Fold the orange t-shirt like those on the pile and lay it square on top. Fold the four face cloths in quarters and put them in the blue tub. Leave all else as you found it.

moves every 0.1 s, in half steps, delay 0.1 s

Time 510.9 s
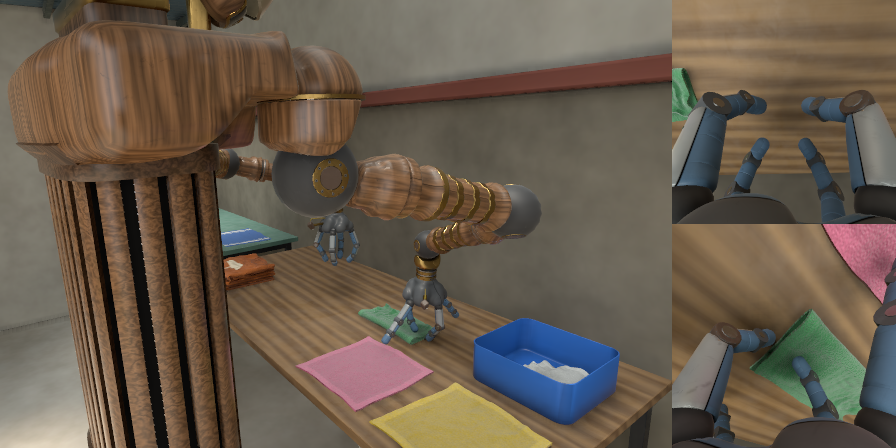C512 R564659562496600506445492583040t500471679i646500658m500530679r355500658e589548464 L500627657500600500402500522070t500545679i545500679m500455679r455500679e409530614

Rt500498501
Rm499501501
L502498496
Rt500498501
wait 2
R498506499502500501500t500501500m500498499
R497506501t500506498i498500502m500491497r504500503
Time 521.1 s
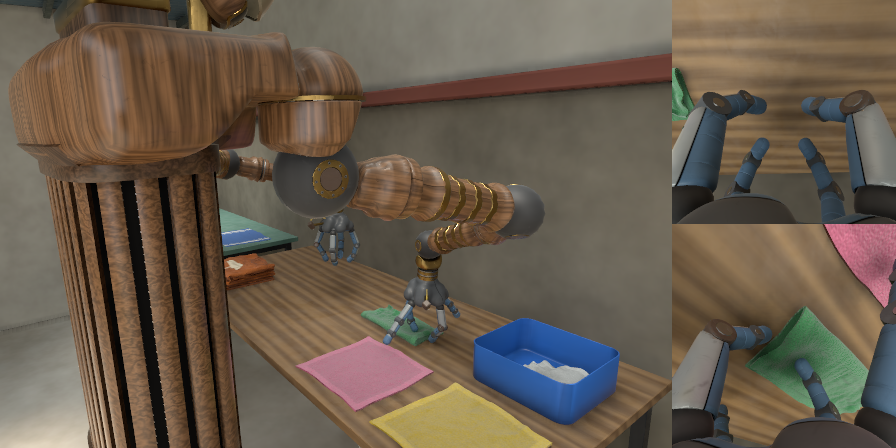C512 R564659561496600507445492583051t500465679i646500657m501535679r354500657e590548463 L500627657500600500402500522070t500545679i545500679m500455679r455500679e409530614

R496508503t500514494m499480491r506500505
R496504503502500501500t500512495i492500506m500482492r508500506
R495502502504500502500t500514494i492500506m500480490r508500506
R496500500t500510496i492500506r508500506
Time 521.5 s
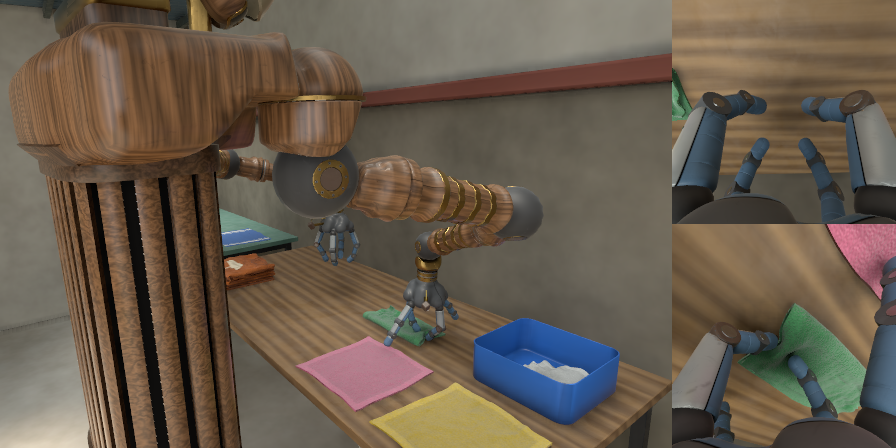C512 R564660562495600507445491583022t500477674i639500663m500519672r359500662e590549463 L500627657500600500402500522070t500545679i545500679m500455679r455500679e409530614

R497500501502500501500t500508497i492500505m500490495r508500505
R496500503502500501500t500506498i492500505m500493497r508500505
R496500503504500502500t500506498i492500505m500492497r508500505
R496500503t500508497i492500505m500490496r507500504
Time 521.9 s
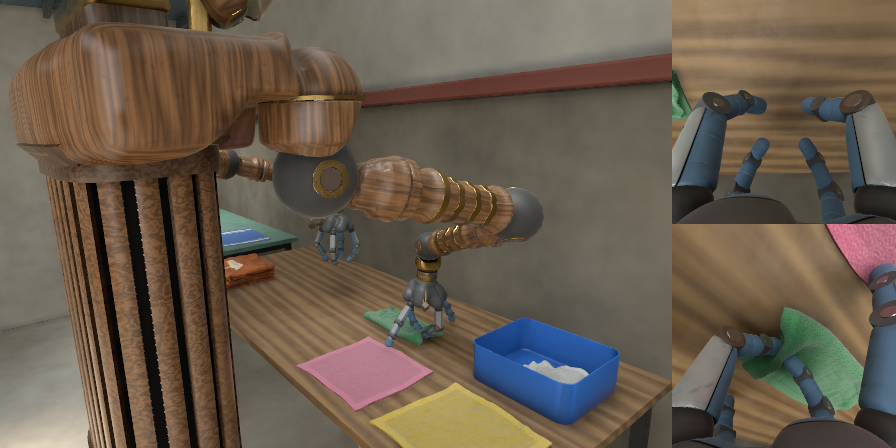C512 R563660562494599509445489583007t500484672i629500670m500511669r369500668e590549463 L500627657500600500402500522070t500545679i545500679m500455679r455500679e409530614

R497500501504500502500t500510496i491500505m499489495r507500504
R496500503504500502500t500512495m499487494r507500504
R497502501504500502500t500512495i495500502m499486493
R497502501503500504500t500512494i496500502m499485492r505500503
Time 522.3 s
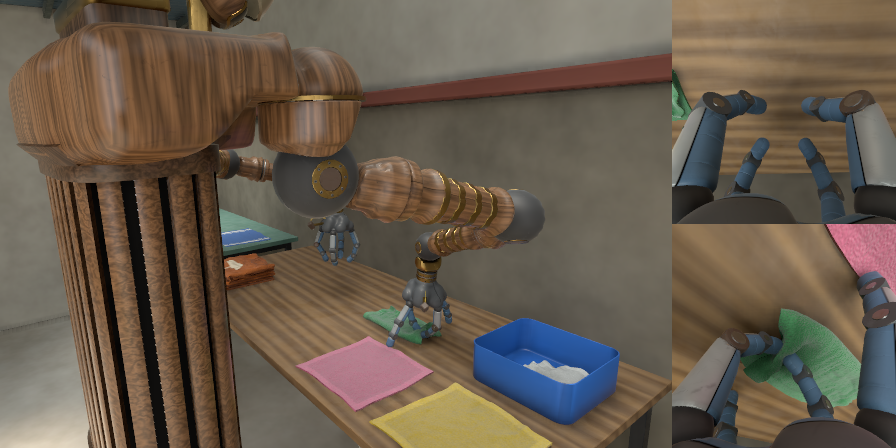C512 R562660563493599511445487582005t500485674i620500675m501510671r377500673e590550462 L500627657500600500402500522070t500545679i545500679m500455679r455500679e409530614

R497502501505500504500t500512494i496500501m499484491r505500503
R497502501505502503500t500512493
R497502501507500504500m498483490
R496502503507500504500t500512493m498483489r502500501e503504490
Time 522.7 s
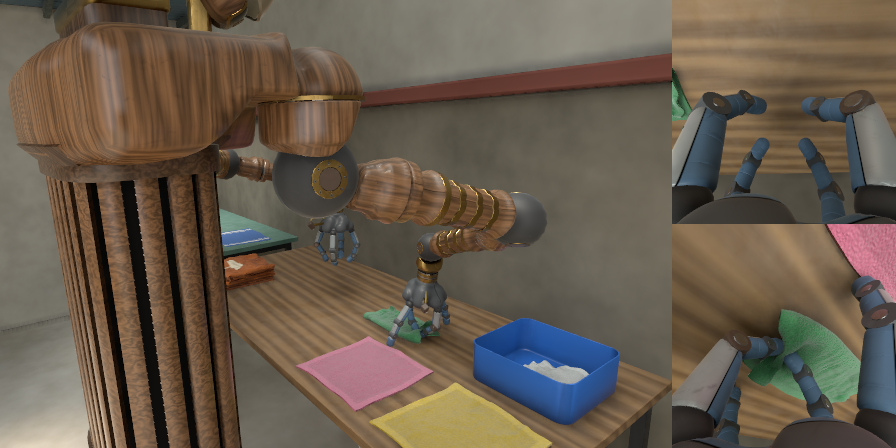C512 R562660564491599514446483582004t500487675i615500677m502510673r383500676e590551460 L500627657500600500402500522070t500545679i545500679m500455679r455500679e409530614

R497502501506500505500e503506490
R497502501506500505500e503508490
hold
hold
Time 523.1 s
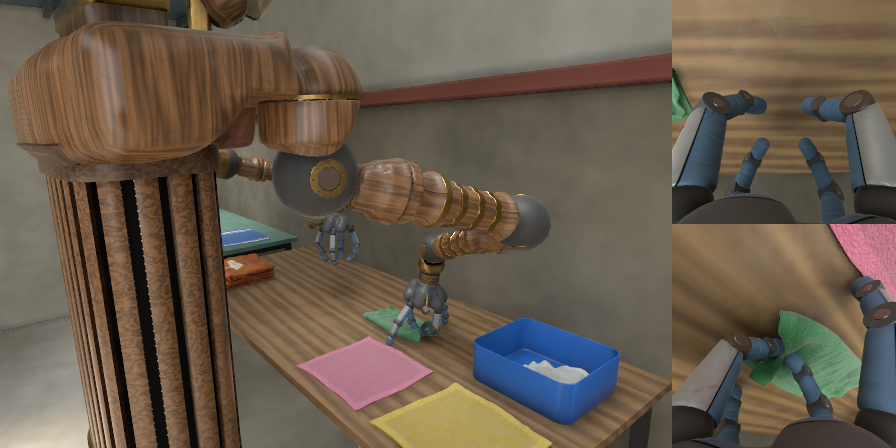C512 R561660565487597519446477581003t500487675i615500677m502510673r384500677e591552457 L500627657500600500402500522070t500545679i545500679m500455679r455500679e409530614

hold
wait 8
R498494499
R498486499
R497478501
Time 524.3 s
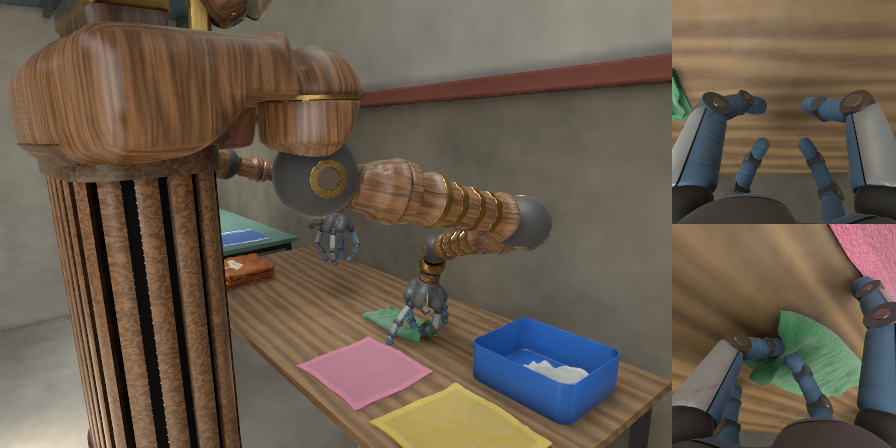C512 R561659565487597519446477581004t500487675i615500677m502510674r384500677e592552457 L500627657500600500402500522070t500545679i545500679m500455679r455500679e409530614

R496474503
R495470506m498482488
R493468510
R489466514498500499500
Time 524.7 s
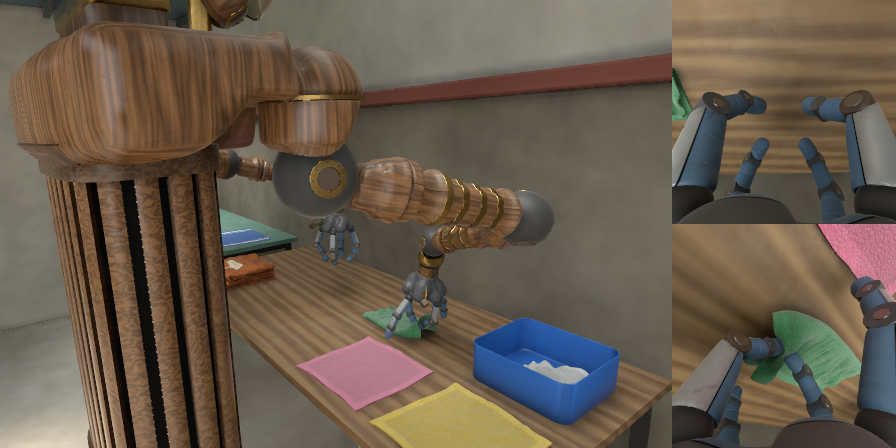C512 R560654566487597519446477581004t500487675i615500677m502510674r384500677e592550457 L500627657500600500402500522070t500545679i545500679m500455679r455500679e409530614

R487466518496500498500e492474530
R481468524495500496500
R480472528494500495500
R487484518
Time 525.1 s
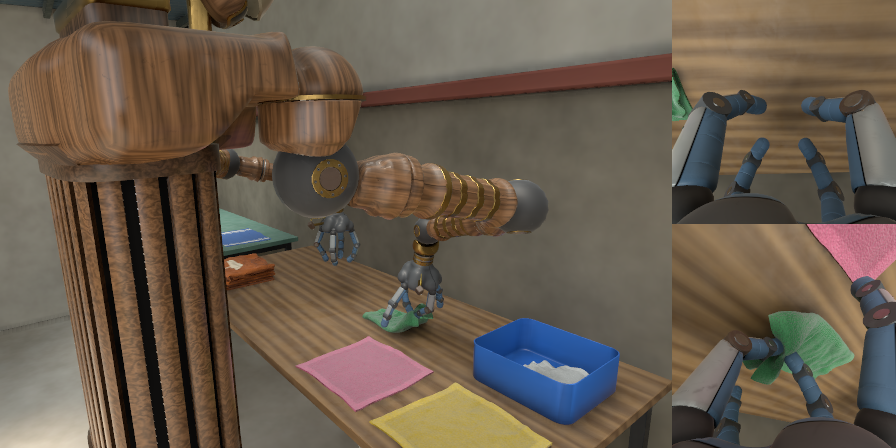C512 R558647571489598517446479582003t500487675i615500677m502510674r384500677e591544463 L500627657500600500402500522070t500545679i545500679m500455679r455500679e409530614

R496496505498500499500
hold
hold
hold
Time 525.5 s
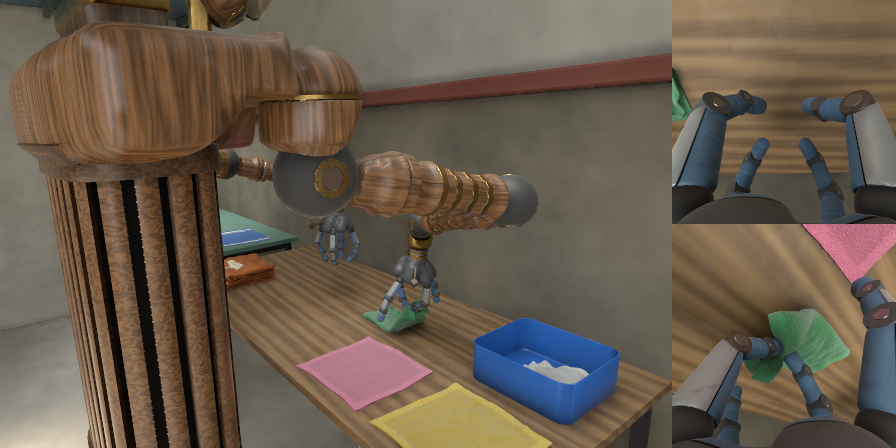C512 R556645573490598515446482582003t500487675i615500677m502510673r384500677e589543467 L500627657500600500402500522070t500545679i545500679m500455679r455500679e409530614

hold
hold
R490490515495500496500
R479482534488500492500
R469482545485502490500e446478583
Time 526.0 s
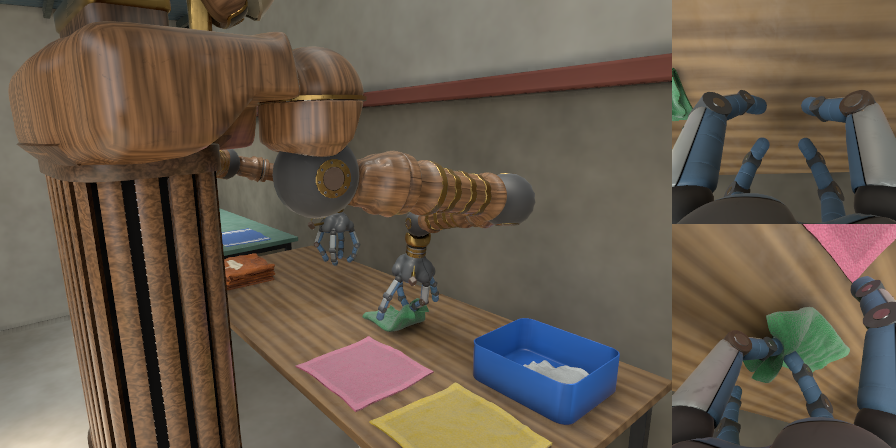C512 R555643576492599512446485583003t500487675i615500677m502510673r384500677e588543469 L500627657500600500402500522070t500545679i545500679m500455679r455500679e409530614

R468488547485502490500e438482586
R469494545486500489500t500513492e431492582
R469500545486500489500e424500579
R470506543487500489500e421502575
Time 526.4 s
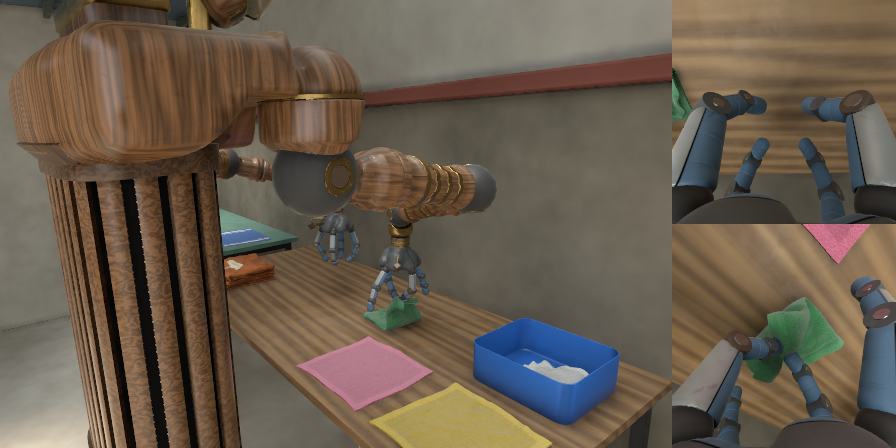C512 R548641586499600500446499584003t500487675i615500677m502510673r385500677e575539486 L500627657500600500402500522070t500545679i545500679m500455679r455500679e409529614

R472512540488502492500
R475516537492502494500
R478522532494500495500
R481526524
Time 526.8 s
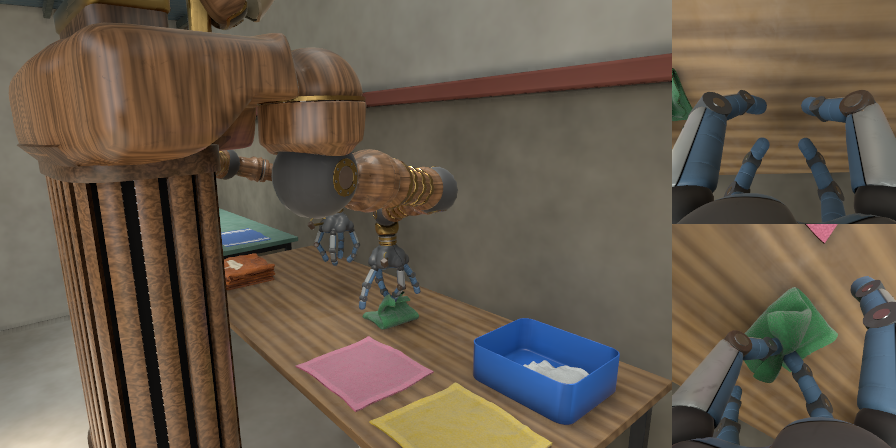C512 R543644594504600492447509584003t500487675i615500677m502509673r385500677e558541501 L500627657500600500402500522070t500545679i545500679m500455679r455500679e409530614

R484526519
R489526514
R492526512
R494524508
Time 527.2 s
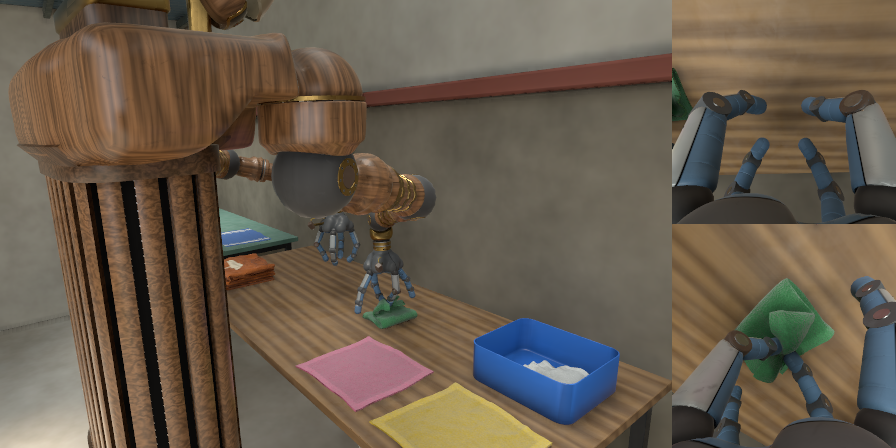C512 R540650599505599491446510584003t500487675i615500677m502509673r385500677e547546506 L500627657500600500402500522070t500545679i545500679m500455679r455500679e409530614

R496524503501500498500
R496520500
R498516499
hold
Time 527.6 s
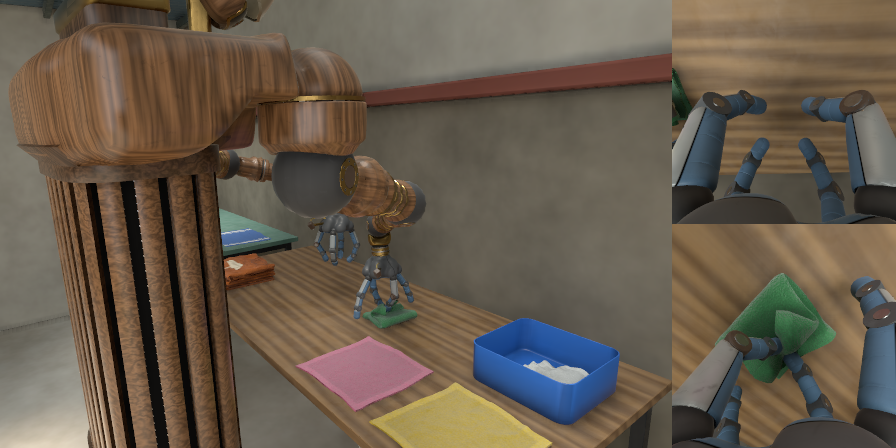C512 R539654600505599491446511584003t500487675i615500677m502509673r385500677e541550508 L500627657500600500402500522070t500545679i545500679m500455679r455500679e409530614

hold
hold
hold
R504492493
R506484487497500496500
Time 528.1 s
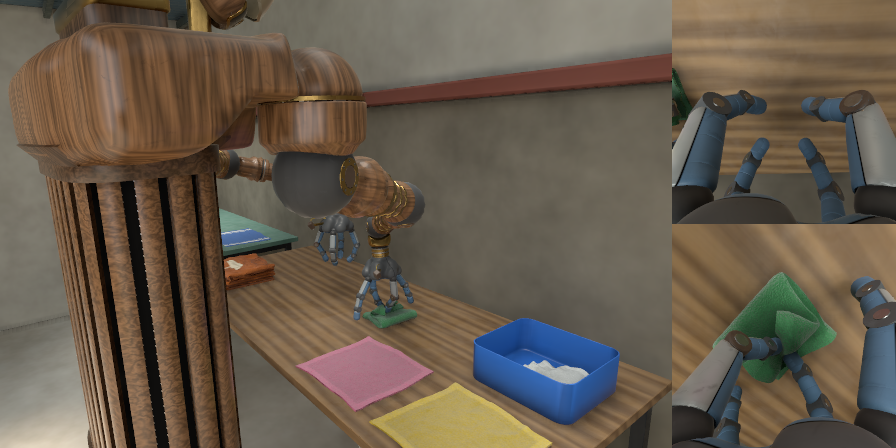C512 R539655600505599491446511584003t500487675i615500677m502509673r385500677e541550508 L500627657500600500402500522070t500545679i545500679m500455679r455500679e409530614

R509480482495500496500
R509480482493500496500e498484504
R511486483493500496500
R508494484493500496500
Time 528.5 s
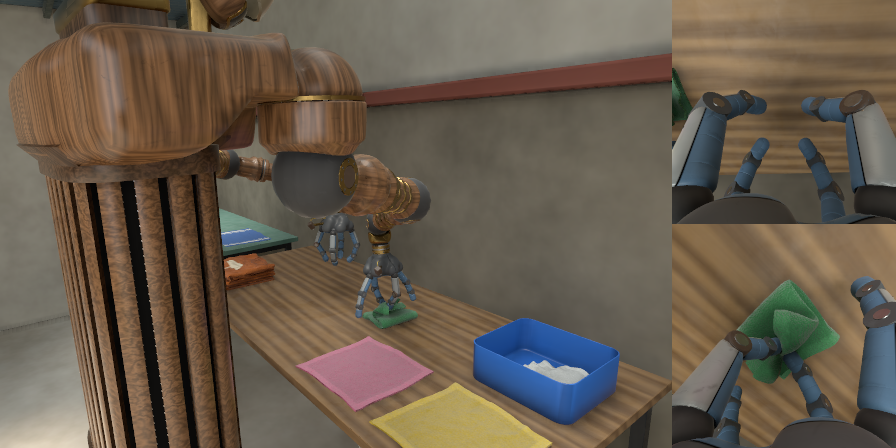C512 R541651597508599488447514583003t500487675i615500677m502509673r385500677e544547507 L500627657500600500402500522070t500545679i545500679m500455679r455500679e409530614

R506504483491500496500
R505508485492500494500
R503514488492500494500
R503514490
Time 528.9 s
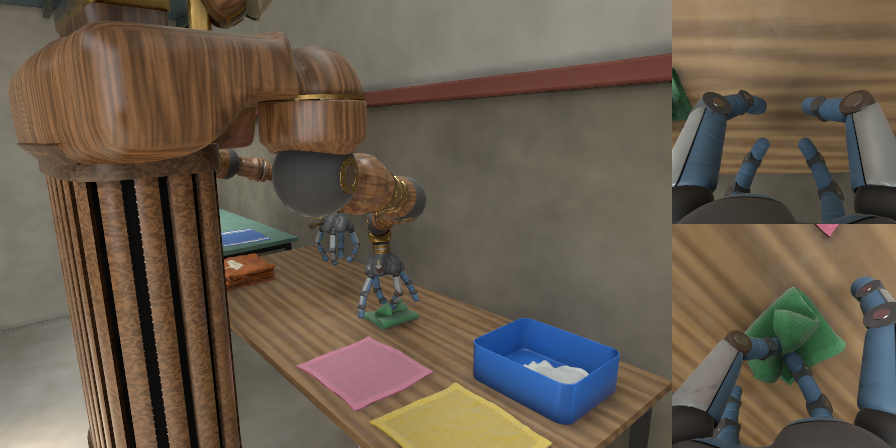C512 R543651594511598482447521582003t500486676i615500677m502509673r385500677e541547509 L500627657500600500402500522070t500545679i545500679m500455679r455500679e409529614

R501510494496500498500
hold
hold
hold
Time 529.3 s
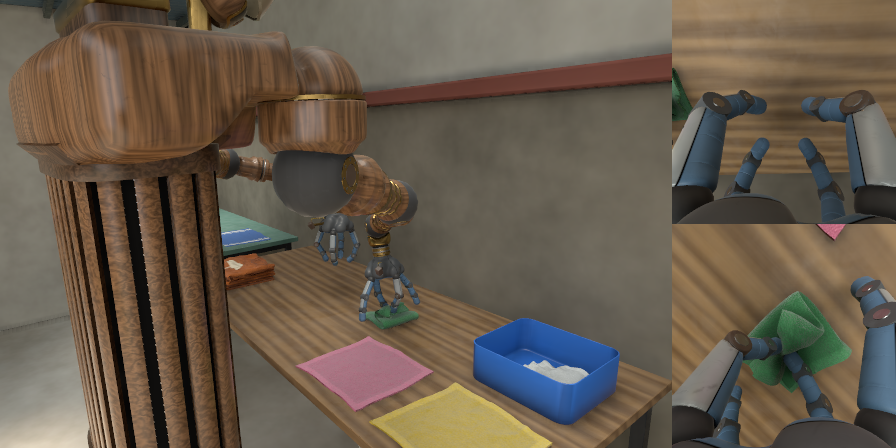C512 R543654594513597479448524582003t500486676i615500677m502509673r385500677e537550510 L500627657500600500402500522070t500545679i545500679m500455679r455500679e409529614

R498500499504500502500
R497502501505500503500t500512492m498485490
R496502503507500504500t500510494m498488493
R493502505507500504500i501500500m498489493
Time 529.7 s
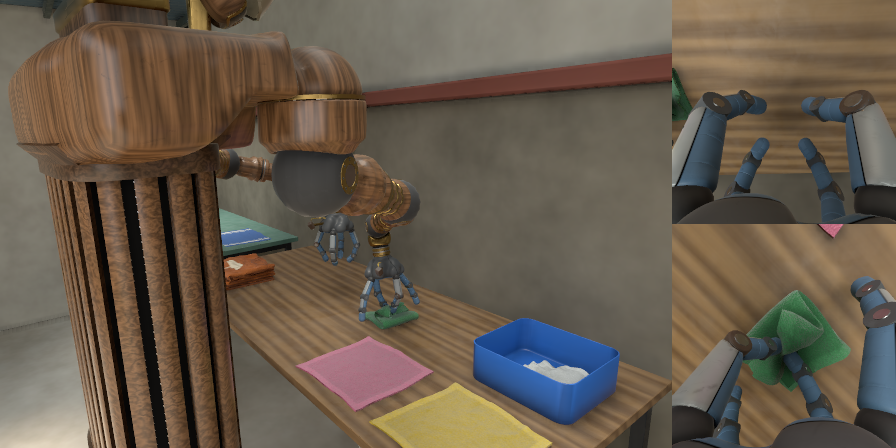C512 R543654594512597481448522582003t500486676i615500677m502509673r385500677e539549509 L500627657500600500402500522070t500545679i545500679m500455679r455500679e409529614

R495500506507500504500t500506497i508500497m498494497r492500496
R494500508507500504500t500498500i520500489m498505502r481500489
R494500508506500505500t500490502i523500486m498514505r477500486
R491502509506500505500t500492503i520500487m498512505r480500487
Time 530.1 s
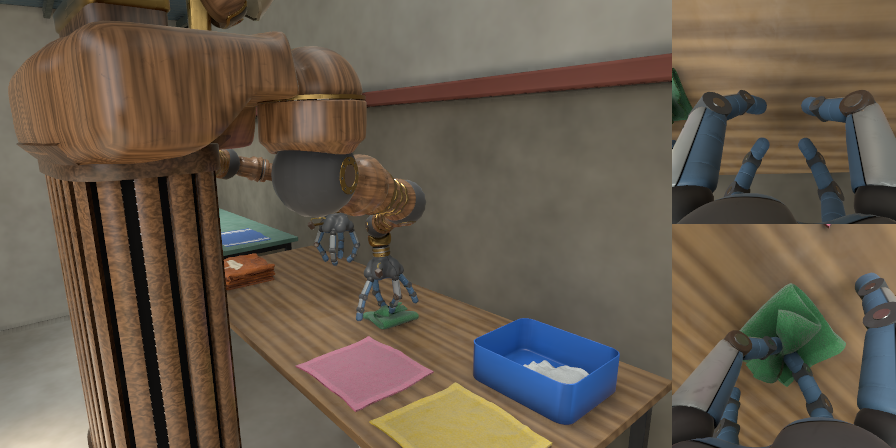C512 R541654596509599486447517583006t500485676i623500674m502511674r378500674e541549508 L500627657500600500402500522070t500545679i545500679m500455679r455500679e409529614

R491502509507500504500t500488502i515500489m498516504r487500490
R491500509507500504500t500493501m499509502r491500493
R493498510510500507500
R492498512512500508500
